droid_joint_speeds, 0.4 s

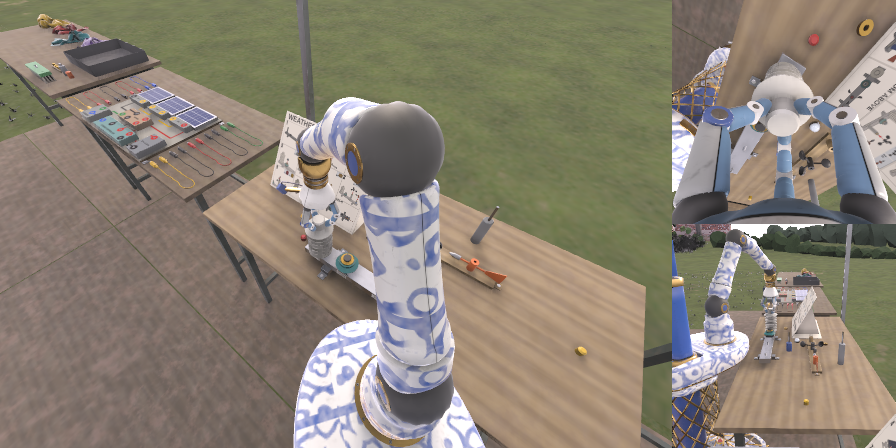R joints -7 23 1 104 0 53 60, 500 61 177, 0 1 -100, 62 -79 -1, 30, tips 0 -24 146, 19 10 146, -20 12 146. Torso joints 586. Base. Head -14 50. Camera 16 133 755, 62 -16 -77, -25 -97 0

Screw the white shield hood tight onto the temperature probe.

[-0.35, 0.01, -0.42, 0.00, 0.17, 0.00, 1.85, 0.89, 0.000, 0.000, 0.000, 0.000, 0.000, 0.000, 0.000, 0.000, 0.000, 0.000, 0.000, 0.000, 0.000, 0.00, 0.00]
